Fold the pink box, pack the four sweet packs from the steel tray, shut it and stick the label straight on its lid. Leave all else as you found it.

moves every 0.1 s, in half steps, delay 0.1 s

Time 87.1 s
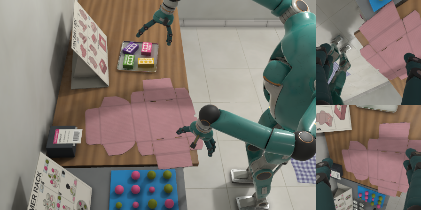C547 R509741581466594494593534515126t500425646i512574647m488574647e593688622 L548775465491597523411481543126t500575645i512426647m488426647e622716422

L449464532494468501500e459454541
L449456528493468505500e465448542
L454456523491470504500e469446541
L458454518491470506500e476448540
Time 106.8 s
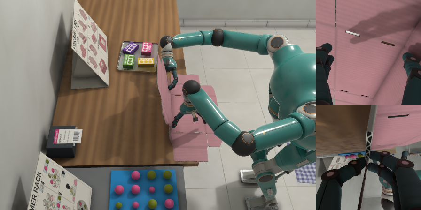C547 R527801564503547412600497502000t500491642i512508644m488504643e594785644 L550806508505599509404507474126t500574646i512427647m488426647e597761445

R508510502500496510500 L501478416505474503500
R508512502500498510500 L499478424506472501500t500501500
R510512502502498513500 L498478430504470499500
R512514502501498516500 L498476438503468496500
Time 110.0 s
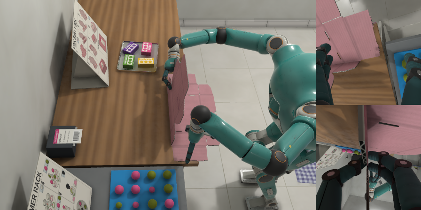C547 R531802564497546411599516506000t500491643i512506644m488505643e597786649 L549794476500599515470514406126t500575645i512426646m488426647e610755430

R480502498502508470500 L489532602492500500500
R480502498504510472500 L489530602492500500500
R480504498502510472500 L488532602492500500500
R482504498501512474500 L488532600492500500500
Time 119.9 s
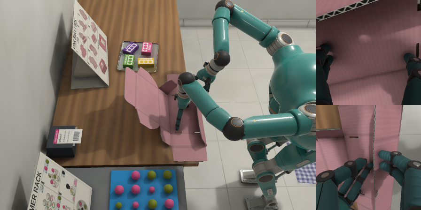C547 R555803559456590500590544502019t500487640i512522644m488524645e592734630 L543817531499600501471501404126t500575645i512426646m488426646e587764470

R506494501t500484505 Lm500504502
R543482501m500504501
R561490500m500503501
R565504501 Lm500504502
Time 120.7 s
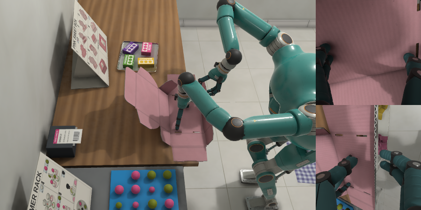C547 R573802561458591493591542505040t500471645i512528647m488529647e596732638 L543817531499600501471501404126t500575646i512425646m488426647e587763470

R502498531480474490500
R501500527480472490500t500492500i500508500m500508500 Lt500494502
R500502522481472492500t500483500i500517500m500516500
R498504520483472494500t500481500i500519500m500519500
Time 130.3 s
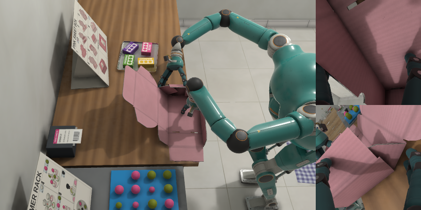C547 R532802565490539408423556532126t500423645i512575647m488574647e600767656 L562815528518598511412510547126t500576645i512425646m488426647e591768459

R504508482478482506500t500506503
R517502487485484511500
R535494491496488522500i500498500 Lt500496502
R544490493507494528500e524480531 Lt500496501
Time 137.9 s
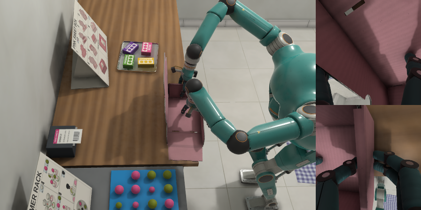C547 R545814568482596480500520598016t500482644i512515644m488514644e596730635 L561816527518598512416508554126t500576645i512426647m488426647e591768458

Ri500489497m500489497 Li500500501
Rt500519491i500489496m500488496 Lt500494502
R498498500t500518491i500488496m500488496
Rt500517492i500488496m500487496 Li500501500
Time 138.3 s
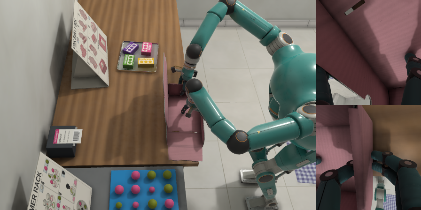C547 R545814568482596480500520598005t500489642i512511644m488511644e596730635 L561816527518598512416509554126t500577645i512424647m488426647e591768458

Ri500488496 Li500502500
Rm500487495
Rt500516492i500487496m500486495
Ri500487495 Lt500493503
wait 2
R499500496515502499500 Lt500493503
R499500494529504498500
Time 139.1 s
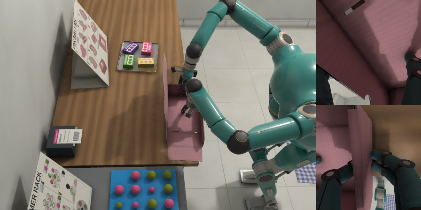C547 R545814568482597481500519598004t500489643i512510645m488511645e595729633 L561816527518598512416508554126t500576645i512426646m488426647e591768458

R500500492535504499500
R500500492535504501500 L502512498
R499500494522502500500 L502502498495500493500i500501501
L505484497t500492502m500504500
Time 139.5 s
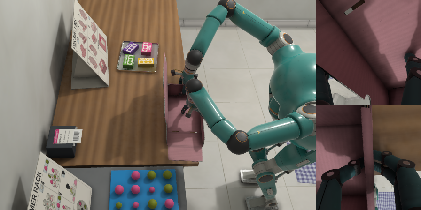C547 R545814567482598506503494600004t500491643i512512645m488511645e592726620 L561816527518598512416509554126t500576646i512426646m488426647e591768458

L509450496t500487500i500501500m500512499
R500500502 L512418492t500491499e502450498
R496500501500492500500 L511408484500498498500t500493498m500510499e509432487
R492502500500486500500t500511494i500489495m500489495 L509416477502494500500t500495499i500499500m500511500e512438482
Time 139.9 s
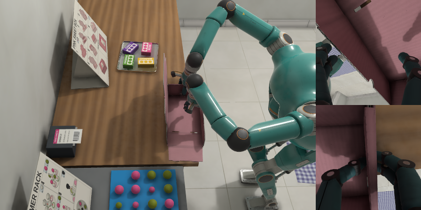C547 R545814567482598507502493600004t500491643i512511645m488511645e592726620 L563803525520597511416511553113t500563646i512427647m488438647e592758457

R494502501t500504499i500496499m500496499 L499440465506486501500t500495499i500499500m500513500e517464469
R496500499500496500500t500499500i500501500m500501500 L487462452510480502500t500495500m500512500
Rt500498500i500502500m500503500 L477482440514474503500t500495500m500512500
L473494433516470503500t500495500m500512500
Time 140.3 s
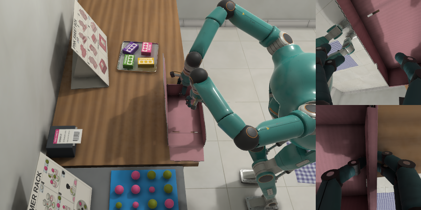C547 R544814567482598506496493600007t500489643i512513646m488512646e592727620 L562791517517597518410507544101t500557646i512426647m488451646e597754447

L471498431516468503500t500495500m500512500
L469498432516468501500t500495500m500512500
L471498433516468499500t500495500m500510500
L471498433518470500500t500495500m500505500
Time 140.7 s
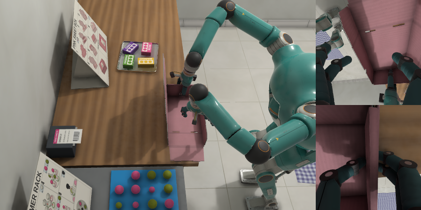C547 R544814567482598506496493600009t500488643i512514646m488514645e592727620 L555790502509594533402502521089t500551646i512426647m488465647e605756434

L471498433519470498500t500495500m500504500
R500500500500500502500t500496500i500504500m500504500 L472498437517472497500t500495500
R494498501499500514500t500488501i500510500m500509500 L483500462511484498500t500494500
R487496503496500528500t500488502m500509501e508496520 L495500487t500495500
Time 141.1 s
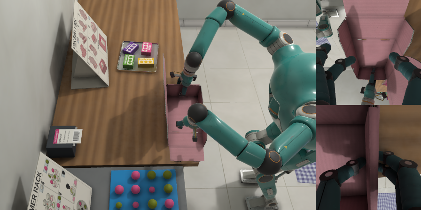C547 R543814567480598506496493600013t500486643i512516646m488515645e593726621 L549790488501589546400502500081t500545646i512426647m488469647e612758427

R485496503495498534500i500507501e509498526 Lt500495500
R485498501495498534500i500503501e505504524 L500500502t500496500
R484496499495498534500e503508523 Lt500496500
R482496500495498534500m500501500e501510516 Lt500491500
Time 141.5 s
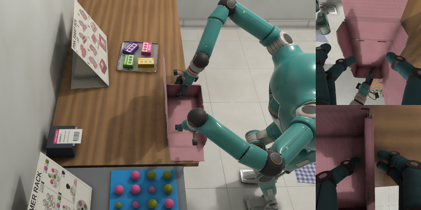C547 R540813567457590502496496600031t500476645i512524647m488523646e594727626 L548790488501588547400502500075t500540646i512426647m488470647e612758427

R480494500495498534500 Lt500496499i500505501m500504499
R478496500495498534500 Lt500487497i500514503m500511497
R478498500495498534500 Lt500497500i500507500m500499500
R480498500496500532500 Li500509499
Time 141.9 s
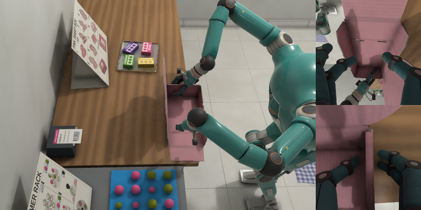C547 R535812567436577498496499600032t500475645i512524647m488524646e593729628 L548790488501588547400502500059t500530644i512434648m488476645e612758427

R486506499498500522500 Li500507498
R493520496500498512500 Li500509499m500497501
R496528499e490516490 Li500510499
R500532500 Li500511500
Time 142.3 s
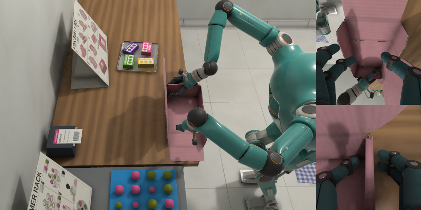C547 R532813567426567496495500600032t500475645i512524647m488524646e592732628 L549790488501588547400502500058t500531645i512444647m488470647e612758428

R500532502 Li500512500
Li500512500
R499528506 Li500512500
Li500512500
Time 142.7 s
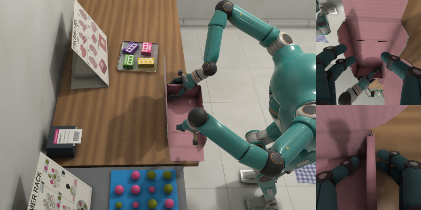C547 R532814566428569496495501600032t500475645i512524647m488524646e592732628 L549790488501588547400502500051t500532646i512457647m488470647e612758428

Lt500498500i500503500m500502500
Lt500488497i500506499m500509498
Lt500499500i500503500m500500499
Lt500502500i500505500m500498500
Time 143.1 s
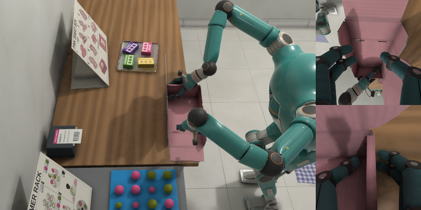C547 R532814566429570496495501600032t500475645i512524647m488524646e592732628 L549790488501588547400502500039t500526644i512465646m488474646e612758428

L496502501i500504500
L494502501
hold
hold
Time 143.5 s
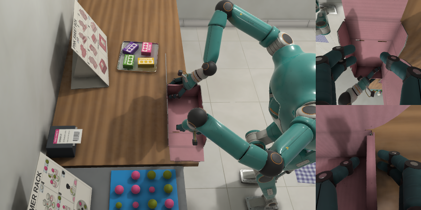C547 R532814566429570496495501600032t500475645i512524647m488524646e592732628 L548790488501588547400502500043t500530645i512470646m488470646e611758428

hold
R496530507
R496532507
hold
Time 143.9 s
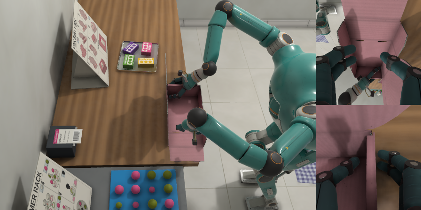C547 R532815566429570496495501600032t500475645i512524647m488524646e592732628 L548790488501588547400502500043t500530645i512470646m488470647e611758428

R496532507
R496532507502502511500
hold
hold
R502492509502502509500t500491500i500508500m500509500 L483508494507488493500
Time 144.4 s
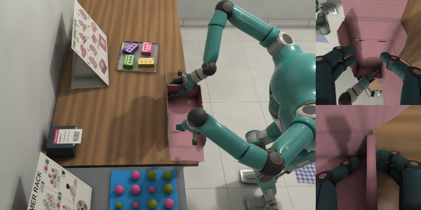C547 R532815566429570495495501600032t500475645i512524647m488524646e592732628 L548790488501588547400502500043t500530645i512470646m488470647e611758428

R508454510504502503500t500482500i500517500m500518500 L469512490513476486500
R509430504503502495500i500517500 L466514487515472485500
R516430499504502478500t500489500e524464513 L470512488515472485500
R517436497504502470500m500505500 L470512488516472483500
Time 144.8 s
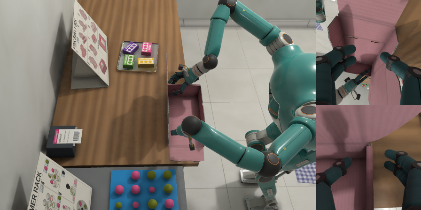C547 R535803567436577498496499600064t500459645i512540647m488540646e596725631 L542792485501583556403514481044t500530645i512470646m488470647e610761429

R516442491502500468500 L466514487516474483500
R517456467501500465500 L466516487516476481500
R520474441503502466500 L468514485516476481500
R520490422503504466500 L468514485514476480500
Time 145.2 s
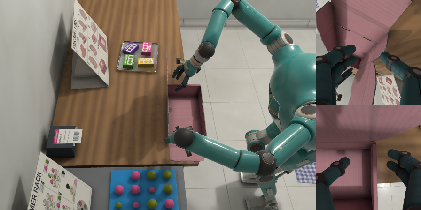C547 R539793561457590500496498600067t500457645i512542647m488542647e597721624 L534795483500575566411530466044t500530645i512470646m488470647e607764432

R518500420502504468500 L467514489514476480500
R515512436501504476500 L469520502517478479500
R511526455501502484500 L471526514516480481500
R505538476 L469538541514484482500
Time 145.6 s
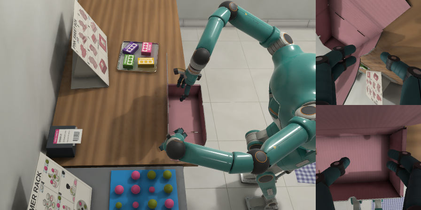C547 R543796547475597503498496600067t500457645i512542647m488542647e591725609 L528799483499567575424548456044t500530645i512470646m488470647e602768437

R500546492498500498500e490516488 L473546562513488486500
R498552500 L494538560508494491500
R500552500500500500500 L514522544502498498500
R502550500 L514508521
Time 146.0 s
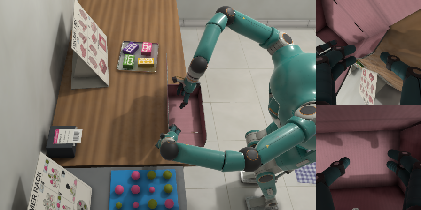C547 R543807545476597503498497600067t500457645i512542647m488542647e589729607 L526807495500562579430556456044t500530645i512470646m488470647e600774440

R500548500 L505502505
R500550502
R500544500
R500526500
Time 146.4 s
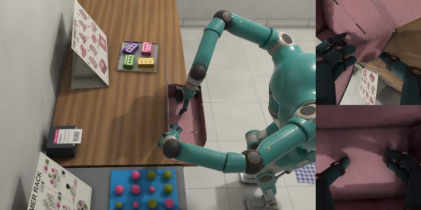C547 R543815545476597503498497600067t500458645i512542647m488543646e587733607 L527807495499562579430555455044t500530645i512470646m488470647e601774440

hold
Rt500498501
hold
R500522502t500497501m500498501 L502502500
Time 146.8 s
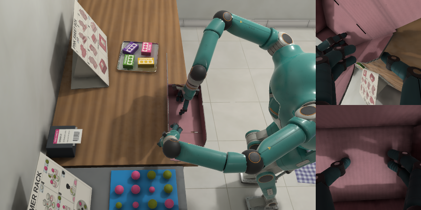C547 R543815545476597502498497600067t500459645i512542647m488543646e587733607 L527807495499562579430555456044t500530645i512470646m488470647e601774440

L528504502
Rt500496502 L556506507e549498441
Rm500498502 L565506519
Rm500497502 L560504535502498502500
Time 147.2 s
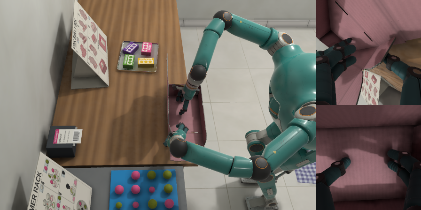C547 R543815545475597502498498600067t500459645i512542647m488543646e587733607 L537808498499562578430555455044t500531645i512470646m488470647e609774430

Rt500495501 L547504550500496508500
Rt500494501m500497501 L533504560499494514500
Rm500497501 L513504566501492516500
L494504568503492517500
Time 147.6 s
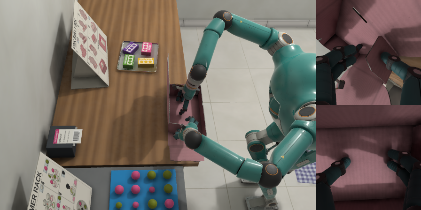C547 R543815545476597502498497600067t500459646i512542647m488543647e587733607 L544808510488561578427548452045t500532645i512470646m488470647e614773425

Rt500494500 L472504566502492519500
Rt500494500 L462504558500492518500
Rt500493500 L473504533500494510500t500500501
L493502505
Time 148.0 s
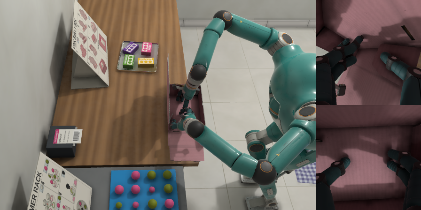C547 R543815545476597502498497600067t500458646i512542647m488542647e587733607 L538808522477559577424539448043t500531645i512470646m488472646e610774429

L517502465500506490500
L537500430500512478500t500505500i500496500m500493500
Rm500498500 L529492410501512476500t500515500i500488500m500486500
L512486409500512480500t500519499i500482500m500482500
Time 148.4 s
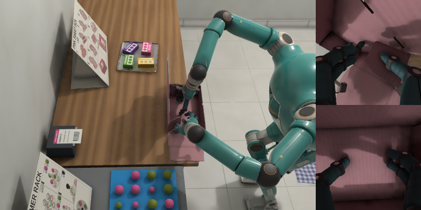C547 R543815545476597502498497600067t500458645i512542647m488542647e587733607 L545807509489561579427549452052t500536646i512467646m488466646e615773425

L508482428497512493500t500514499
R500524500t500493500 L510480449498514510500
L509486467498518520500t500502500i500497500
Rm500498501 L502492478497522524500
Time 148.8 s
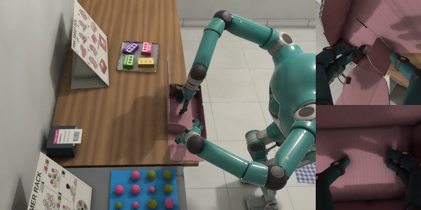C547 R543815545475597502498497600068t500457645i512542647m488542646e587733607 L547803497495562579420545460080t500549645i512452646m488452646e618771422

L500496482497522524500
L500496482499522526500
L502496482499524526500
Rt500493501 L499496484499524526500
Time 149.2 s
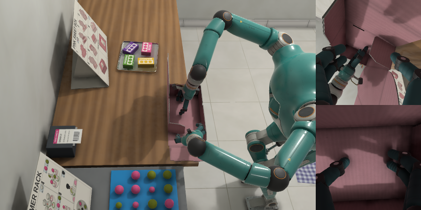C547 R543815545476597502498497600068t500457645i512542647m488542646e587733607 L548802493497562578407527475080t500549645i512452646m488452646e619772421

L499496484497522526500
L502496482497522526500
Rm500499502 L502496482499522526500
L501496484499522524500
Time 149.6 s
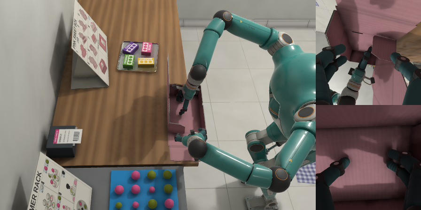C547 R543815545475597502498497600068t500457645i512542647m488542646e587733607 L549801489497563577401506491080t500549645i512452646m488452646e620772420

L501496484499524524500
L502496482499524526500
L501496484499522526500
L503496484499522524500
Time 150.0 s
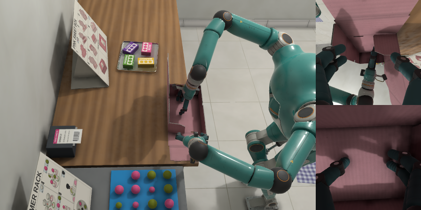C547 R543815545476597503498497600068t500457645i512542647m488541647e587733607 L550799486498564577401486509080t500549645i512452646m488452646e621772419

L508498489499524524500e509494494
L515502495499524526500
Rm500500501 L522504500501522527500
L530506504503522525500
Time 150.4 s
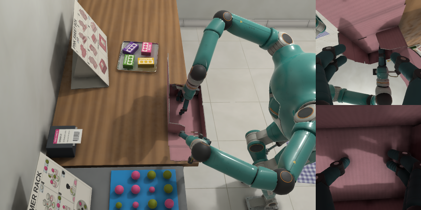C547 R543815545476597503498497600068t500457645i512542647m488541647e587733607 L554799485499564577409467526080t500549645i512452646m488452646e625772417

L536506511503522525500
L543510517503522527500
Rt500492501 L543512521503522527500
L540514526503522525500
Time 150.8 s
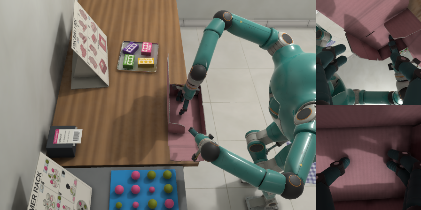C547 R543815545476597503498497600068t500457645i512542647m488542647e587733607 L563800488499563578423449539080t500549645i512452646m488452646e632772413

L521520547502518521500
L497526563501514516500
L467520542500508510500
Rm500501500 L442508513
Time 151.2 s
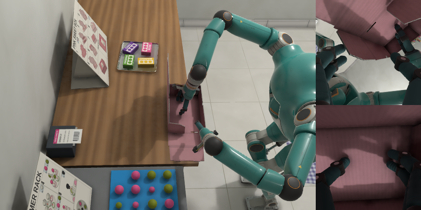C547 R543815545476597502498497600068t500457646i512542647m488541647e587733607 L563804499499562579435440547080t500549645i512452646m488452646e628776416

L434502505
L436502514500500498500
Rt500492500 L442502525501502496500
L448502536501502496500
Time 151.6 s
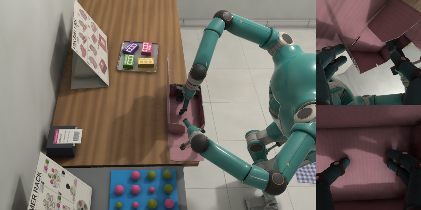C547 R543815545475597502498498600068t500457646i512542647m488542646e587733607 L550805502501562579435441547081t500549645i512451646m488452646e616780424

Rt500493500 L458502547499502494500
L471502553500504492500
L486502558500504490500
L500502559500504488500m500503500
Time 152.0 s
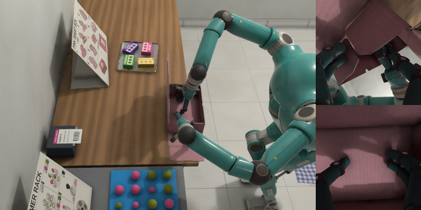C547 R543815545476597502498497600068t500458645i512542647m488542646e587733607 L544805513507561579433445549082t500549645i512452647m488450646e606781435

Rm500500501 L515504558500504488500
L522506551500504490500
L516506530501504494500m500502501
L503502505m500502501
